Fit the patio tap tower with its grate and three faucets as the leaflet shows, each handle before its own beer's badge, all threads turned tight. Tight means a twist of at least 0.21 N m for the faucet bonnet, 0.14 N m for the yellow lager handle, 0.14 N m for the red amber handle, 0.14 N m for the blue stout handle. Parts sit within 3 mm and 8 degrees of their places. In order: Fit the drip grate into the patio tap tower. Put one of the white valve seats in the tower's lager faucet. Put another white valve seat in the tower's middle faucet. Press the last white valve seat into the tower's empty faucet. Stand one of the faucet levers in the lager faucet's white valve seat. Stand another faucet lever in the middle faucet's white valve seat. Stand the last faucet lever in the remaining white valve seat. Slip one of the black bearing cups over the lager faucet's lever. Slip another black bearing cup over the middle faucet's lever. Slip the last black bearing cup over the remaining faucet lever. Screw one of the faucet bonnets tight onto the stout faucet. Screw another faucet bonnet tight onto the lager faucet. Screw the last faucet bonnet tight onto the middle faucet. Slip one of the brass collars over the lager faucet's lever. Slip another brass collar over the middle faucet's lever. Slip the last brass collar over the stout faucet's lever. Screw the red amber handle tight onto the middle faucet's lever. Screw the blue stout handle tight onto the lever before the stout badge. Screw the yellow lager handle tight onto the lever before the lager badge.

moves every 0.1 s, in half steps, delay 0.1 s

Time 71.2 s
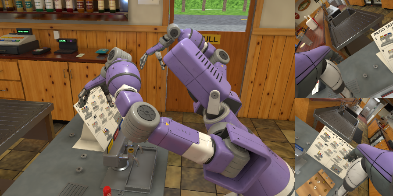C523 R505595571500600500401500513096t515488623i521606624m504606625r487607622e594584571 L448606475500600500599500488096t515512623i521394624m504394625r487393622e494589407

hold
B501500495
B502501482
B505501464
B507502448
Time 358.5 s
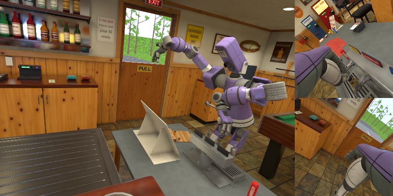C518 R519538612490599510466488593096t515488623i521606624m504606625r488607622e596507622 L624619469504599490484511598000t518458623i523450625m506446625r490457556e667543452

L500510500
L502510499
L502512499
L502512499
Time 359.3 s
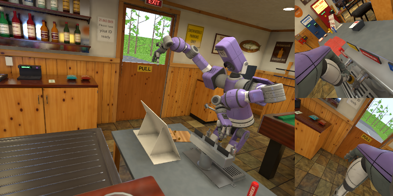C518 R519538612490599510466488593096t515488623i521606624m504606625r488607622e596507622 L624623469504599490484511598000t518458623i523450624m506446625r490457556e666546452

hold
L500500500500502500500t498493498i499503499m500505498r500500501e496494505
Lt498500499i500497500m500499499r500501504
Lt497508501i501489501m500493500r500500507
Lt497511501i501488501m500492500r500502509
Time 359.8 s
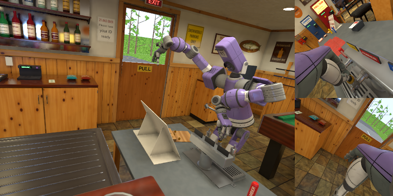C518 R519538612490599510466488593096t515488623i521606624m504606625r488607622e596507622 L624623469503599489485511598000t518458623i523450624m506445625r490458557e665545452

Lt498511502i501489501m501493501
L500498500t499505501i500496500m500497501
L500486500
L500470500501498502500
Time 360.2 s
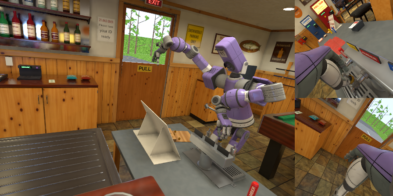C518 R519538612490599510466488593096t515488623i521606624m504606625r488607622e596507622 L624623469504599490485511598018t515470624i524437625m506437625r490460566e665545452

L500454500506498503500
L501444497514500504500
L501444497514502504500
L501452497511500503500
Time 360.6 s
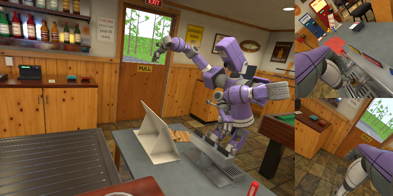C518 R519538612490599510466488593096t515488623i521606624m504606625r488607622e596507622 L624615469501600494484506599018t515469625i524437625m506437626r490460566e671541451

L500472500507500501500
hold
L500500500
hold
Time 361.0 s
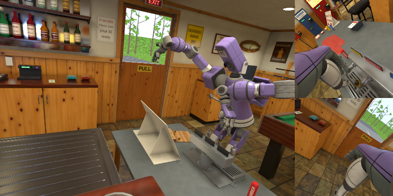C518 R519538612490599510466488593096t515488623i521606624m504606625r488607622e596507622 L624608469500600500484500599018t515469625i524437625m506437626r490460566e676539450

hold
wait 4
L512486485500508500500t500505500i500495500m500495500e530490493
L526472464500520500500t500511500i500489500m500489500
L545462436501534502500t500514500i500485500m500486500
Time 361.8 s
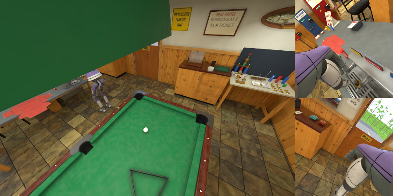C540 R150628861503599513557488581096t515488623i521606624m504606625r488607622e202597803 L091697692500600499574500567019t515470625i524436625m506436626r490460566e106628638

L465466403500544500500
L459468388500552500500i500495500
L459472386500554500500
L457476384500554502500
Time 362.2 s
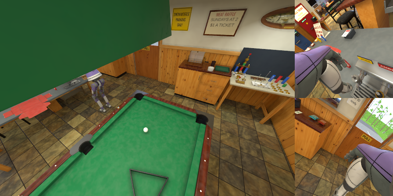C540 R150628861503599513557488581096t515488623i521606624m504606625r488607622e202597803 L084690674500600500590500543047t514484625i524422625m506422626r490460566e120635610

L455480384500554502500
L455488382500556500500
L458492390500552502500
L468502412498542502500
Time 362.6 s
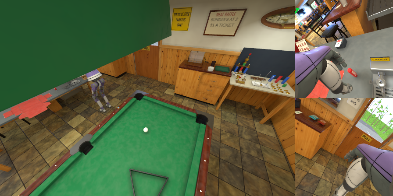C540 R151628861503599513557488581096t515488623i521606624m504606625r488607622e202597803 L075686651500600501600500507047t515484625i524422625m506422626r490460566e144655592

L477510439498528502500
L490510469498514502500
hold
L500500500500502500500
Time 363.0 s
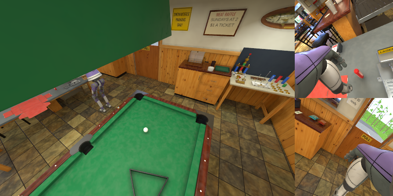C540 R150628861503599513557488581096t515488623i521606624m504606625r488607622e202597803 L070687637500600500599501485047t515484625i524422625m506422626r490460566e152661590

hold
hold
L517492496498506496500
L539484490499512492500
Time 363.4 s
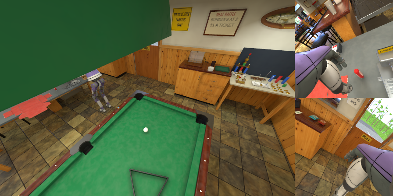C540 R151628861503599513557488581096t515488623i521606624m504606625r488607622e202597803 L070687637500600500599501484047t515484625i524422625m506422626r490460566e152661589

L569486482497522488500
L592494474494532483500
L604500470492536479500e555530492
L608506470492538479500e553532498
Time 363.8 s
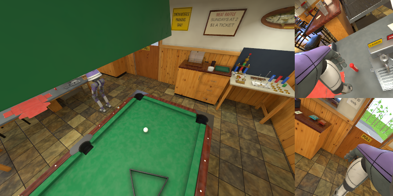C540 R150628861503599513557488581096t515488623i521606624m504606625r488607622e202597803 L083685633507600498595493470047t515484625i524422625m506422626r490460566e159664588

L608510472490538479500
L608514472488538479500e565506493
L606520474488536481500e571496494
L600524475488534482500e577488495
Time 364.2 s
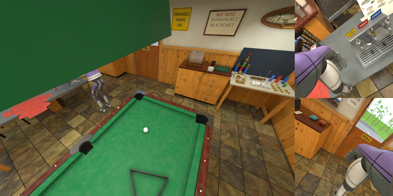C540 R150628861503599513557488581096t515488623i521606624m504606625r488607622e202597803 L105686627518598487582478448047t515484625i524422625m506422626r490460566e171669587

L577526481491526487500e564490499
L548524487495516491500
L523518495497508494500
hold
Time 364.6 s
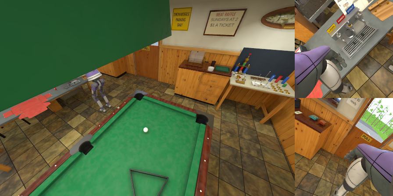C540 R151627861502599513557488581096t515488623i521606624m504606625r488607622e202597803 L121691623523595478569468435047t515484625i524422625m506422626r490460566e185668587

L500502500
hold
R502502500 L500500496500502500500
R508508501496506504500 L504504482496508496500e504486496
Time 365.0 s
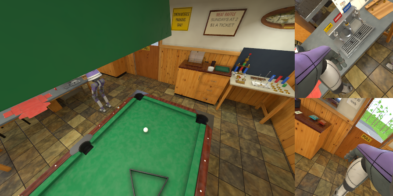C540 R150628861503599513557487581096t515488623i521606624m504606625r488607622e202597803 L122692622524594476568466435047t515484625i524422625m506422626r490460566e185668587

R518518502489514507500 L508506467493516491500e507468495
R528528503483520510500 L509508457491522487500e505462493
R534532504481526512500 L510506453492526485500e503462492
R536534502481530512500 L510506449492526485500e501462494
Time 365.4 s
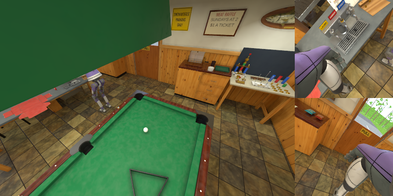C540 R153631861499600507564495577096t515488623i521606624m504606625r488607622e204598805 L123693617527592471559460430047t515484625i524422625m506422626r490460566e186663586

R534536502481530512500 L510506449494526485500e503456494
R532530500480530514500 L510502449496528485500e505454495
R532528500480530514500 L512500449496528485500e500452496
R530528499480530514500 L512500451496528485500e498454498
